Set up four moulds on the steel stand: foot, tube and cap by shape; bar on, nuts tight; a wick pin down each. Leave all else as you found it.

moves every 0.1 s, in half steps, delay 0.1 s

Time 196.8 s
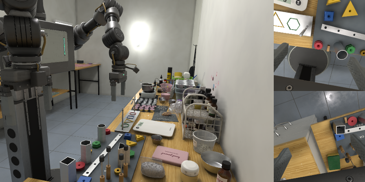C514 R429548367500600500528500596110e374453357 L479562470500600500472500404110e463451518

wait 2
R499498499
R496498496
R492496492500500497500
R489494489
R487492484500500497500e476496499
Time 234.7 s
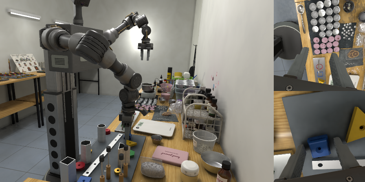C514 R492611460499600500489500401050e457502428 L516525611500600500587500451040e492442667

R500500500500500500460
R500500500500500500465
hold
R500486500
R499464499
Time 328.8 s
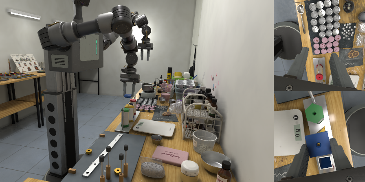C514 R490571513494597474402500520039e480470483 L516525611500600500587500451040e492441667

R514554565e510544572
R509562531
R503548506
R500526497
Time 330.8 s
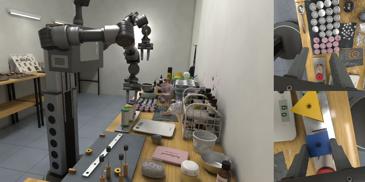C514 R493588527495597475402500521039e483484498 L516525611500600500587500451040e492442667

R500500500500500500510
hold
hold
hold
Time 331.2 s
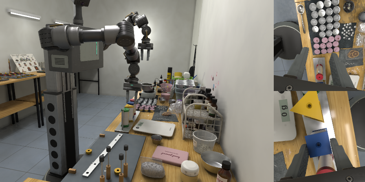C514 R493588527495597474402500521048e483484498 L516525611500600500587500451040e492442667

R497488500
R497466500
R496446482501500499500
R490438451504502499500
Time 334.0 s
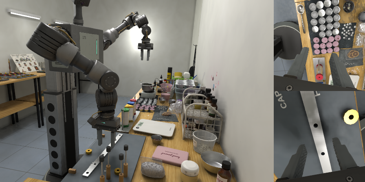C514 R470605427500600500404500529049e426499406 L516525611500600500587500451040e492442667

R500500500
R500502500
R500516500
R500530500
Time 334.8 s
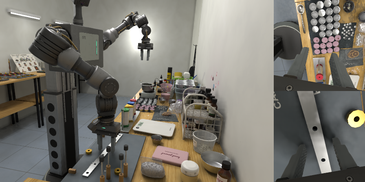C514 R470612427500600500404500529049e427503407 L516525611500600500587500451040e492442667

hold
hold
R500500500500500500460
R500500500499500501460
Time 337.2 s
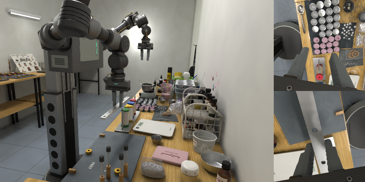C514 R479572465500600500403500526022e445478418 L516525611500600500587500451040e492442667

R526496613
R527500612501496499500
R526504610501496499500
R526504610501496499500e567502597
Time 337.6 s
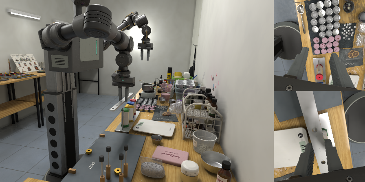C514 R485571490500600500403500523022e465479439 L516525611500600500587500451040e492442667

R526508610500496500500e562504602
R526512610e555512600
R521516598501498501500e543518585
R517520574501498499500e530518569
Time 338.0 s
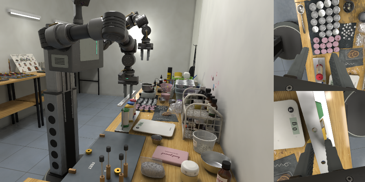C514 R489573510500600499402500522022e474480454 L516525611500600500587500451040e492441667

R510518544501498499500
R504510518
hold
hold
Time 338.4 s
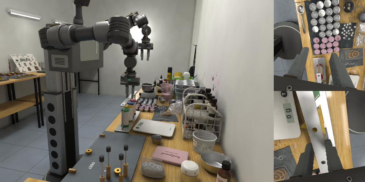C514 R491576518500600500402500521022e478483464 L516525611500600500587500451040e492441667

hold
R497504500
R499510499
R499514499
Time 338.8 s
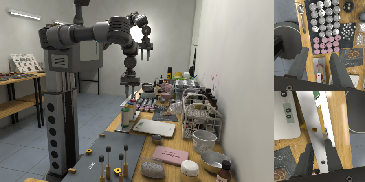C514 R491577518500600500402500521022e478483464 L516525611500600500587500451040e492441667

R500512500
R500514500
R500516500
R500516500
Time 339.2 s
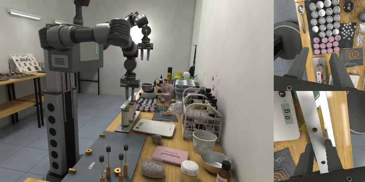C514 R491581518500600500402500521022e479486464 L516525611500600500587500451040e492441667

R500516500
R499514499
R499510499
hold
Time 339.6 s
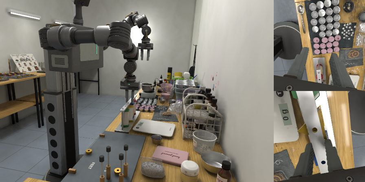C514 R491583518500600500402500521022e479488465 L516525611500600500587500451040e492441667

R500500500
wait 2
R500502500
R500508500
R500510500
hold
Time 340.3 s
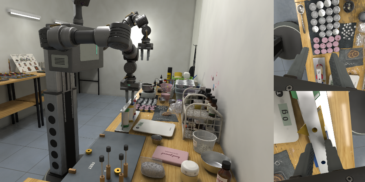C514 R491585518500600500402500521022e479489465 L516525611500600500587500451040e492441667

hold
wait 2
R497500500500500500511
hold
hold
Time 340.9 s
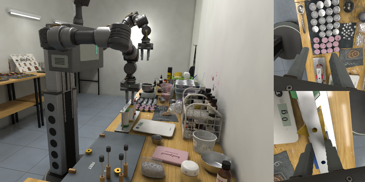C514 R491585518500600500402500521025e479490465 L516525611500600500587500451040e492441667

hold
R501488499
R500468497
R499452476497496500500
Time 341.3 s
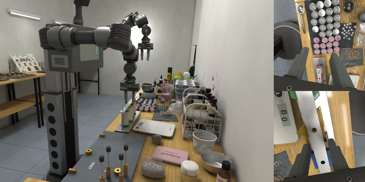C514 R491585518500600500402500521033e479489465 L516525611500600500587500451040e492441667

R496450436493488501500e480432466
R493458405489484503500e473424459
R493470385486482503500e467438448
R491482381486482503500
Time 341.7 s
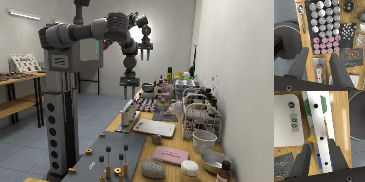C514 R490576507500600495401500514033e476478459 L516525611500600500587500451040e492442667

R493488380484480501500
R493490380486480500500
R493492380486480500500
R493494380486482500500e457484443
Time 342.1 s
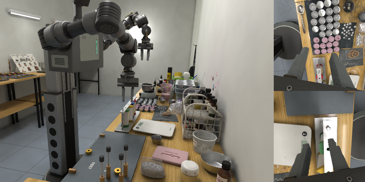C514 R489573483500599486400500501033e468472446 L516525611500600500587500451040e492442667

R493498383484482499500
R496498380484480499500
R494500381484480499500
R494500381486480497500
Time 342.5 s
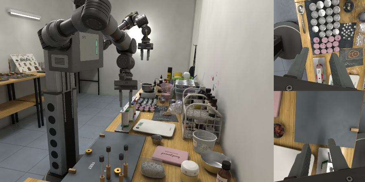C514 R488572459503597476401500487033e459470434 L516525611500600500587500451040e492441667

R494500378484480496500
R496502380484480496500
R496504380484482496500
R496506383486482494500
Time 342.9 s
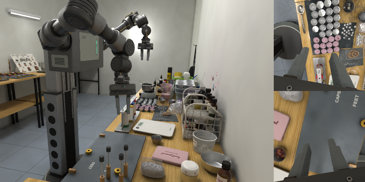C514 R487572434509594467404500473033e447471422 L516525611500600500587500451040e492441667

R497506384486480494500e421532441
R496508383486480494500e415548441
R494512381486480494500e409560444
R496516397489482494500e424550458
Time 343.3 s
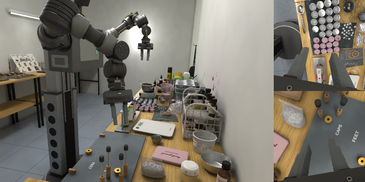C514 R486573411517590461408500460033e432477410 L516525611500600500587500451040e492442667

R497520421490486496500e439548470
R500516452493492496500
hold
hold
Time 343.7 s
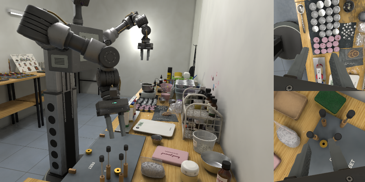C514 R485577393523587457412499452033e420487404 L516525611500600500587500451040e492441667

hold
R500500500
hold
R500504500506500503500
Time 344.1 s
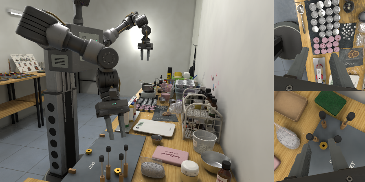C514 R485577393524587456413500451033e419487404 L516525611500600500587500451040e492441667

R500510503511500506500
R500544506510498504500
R500582503
R499606501
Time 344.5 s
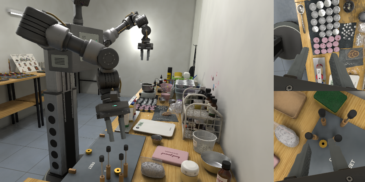C514 R486581393522589461413500451033e420488404 L516525611500600500587500451040e492441667

R500606500
R500596500
R500580500e520544511
R499558501e520528511
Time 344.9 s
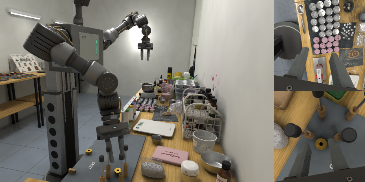C514 R485602393522590461413500451033e424500405 L516525611500600500587500451040e492441667

R499538501e508520506
R500520500e503514503
hold
hold
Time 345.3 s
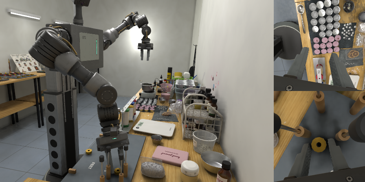C514 R485611393522590461413500451033e427505407 L516525611500600500587500451040e492442667

hold
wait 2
R500498500500500500467
hold
hold
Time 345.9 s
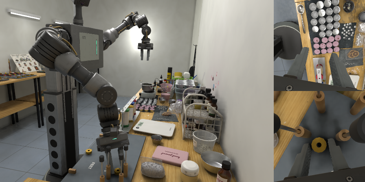C514 R485611393522590461413500451032e427505407 L516525611500600500587500451040e492442667

R499500501
hold
hold
R500486500 L500500500500476500500
R500462500 L500500500500436500500
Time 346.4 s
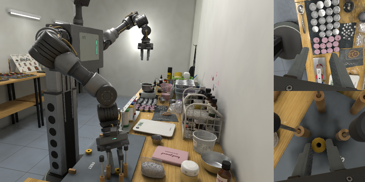C514 R485611394522590461413500451025e426505407 L516525611500600500588500452040e492442667

R501430499 L500500500500404500500e500500500
R500402500 L499500501500390500500
R500386500 L499498501500390500500
R497378500e477432492 L499498501500388500500e500500500
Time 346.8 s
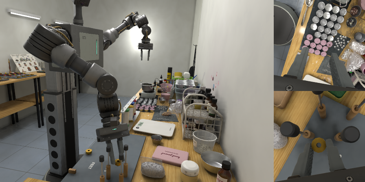C514 R485595393522589461413500451025e421495404 L516525611500600500599500515040e492442667

R501388516500498500500e484438496 L500500500500388500500
R504408547500494500500e500448503 L500500500500390500500
R509436579500488500500e518460510 L500500500500390500500
R510458603500484503500 L501500501500388500500
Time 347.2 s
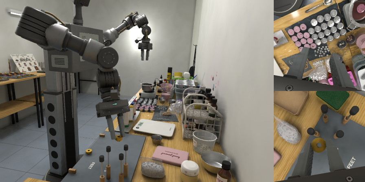C514 R486575399524589462414501448025e420484404 L516525611500600500560500580040e492442667

R510476617500482503500 L501502501500388500500
R512486622500482500500 L500502500500390500500e500500500
R513492623500482500500 L500500500500390500500
R512494624501480501500e585464554 L499498499500388500500
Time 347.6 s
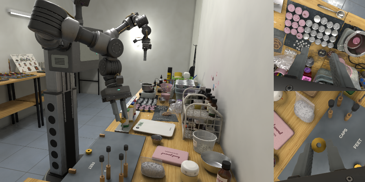C514 R488570419527589464420500439025e428481408 L516525611500600500496500600040e492443667

R510494623501480501500e589460563 L500500500500388500500
R510494623500482500500e593456576 L500500503500388500500
R510496623500482500500e593462585 L500500503500390500500
R509498622500480500500e589472592 L500500500500390500500
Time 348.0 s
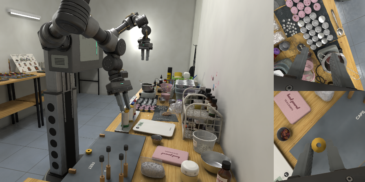C514 R490569444532589468429500429025e446474420 L516525611500600500427500568040e492443667

R509498622501480501500e582480596 L499500499500388500500
R509500622501482501500e579472613 L499500499500388500500
R512500622500482500500e574472622 L500500500500390500500
R509500622500480500500e562486619 L499500501500390500500
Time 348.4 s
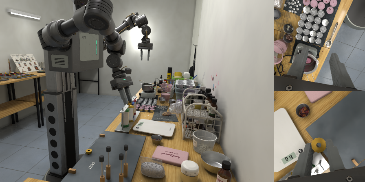C514 R492568472536589473440500420025e467467447 L516525611500600500401500488040e493443667

R509500624500480500500e554498613 L499500501500412500500
R509502622501482501500e543496610 L500498500500452500500
R510504620501482501500e533486623
R510504620501480499500e524484623 L499500499
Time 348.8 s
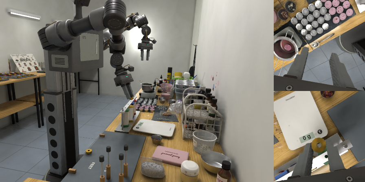C514 R494569494539590478450500413025e475466465 L516525611500600500418500443040e493443667

R509504622501480499500e517496616
R509506622500482500500 L499500501
R512506622500482500500
R510508620500480500500
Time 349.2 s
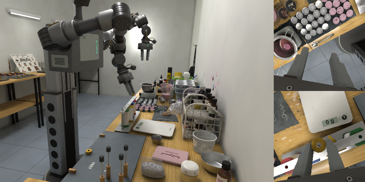C514 R496570521541590483463500407025e479466494 L516525611500600500419500442040e493443667

R510510620501480499500
R509512622501480499500e503542576
R509514607501484499500e513584544
R506518582503486500500e517614514
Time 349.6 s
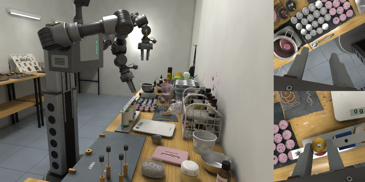C514 R498572546543589489477500403025e480476508 L516525611500600500418500442040e493443667

R506518548e513596499
R504510518501496499500
hold
hold
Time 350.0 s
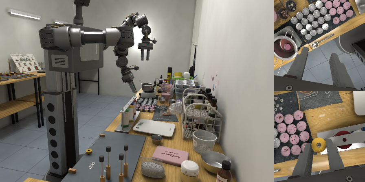C514 R499575555544590492481501402025e482488509 L516525611500600500418500442040e493443667

hold
hold
hold
hold
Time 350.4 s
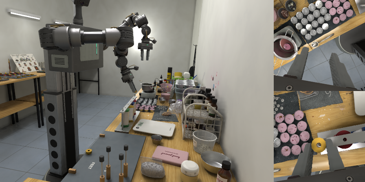C514 R499575555544589492481501402025e482488509 L516525611500600500418500442040e493443667

hold
hold
R499500499499500501500
hold
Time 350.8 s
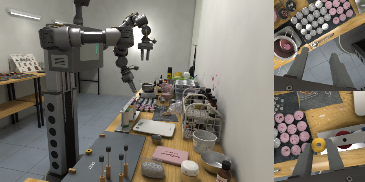C514 R499575555544589492481501402025e482488509 L516525611500600500418500442040e493443667

hold
hold
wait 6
R500506500
R500512500
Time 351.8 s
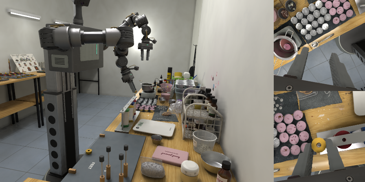C514 R499575555543590492481500402025e482488509 L516525611500600500418500442040e493443667

R500514500
R500510500
R500510500e501516499
R500510500
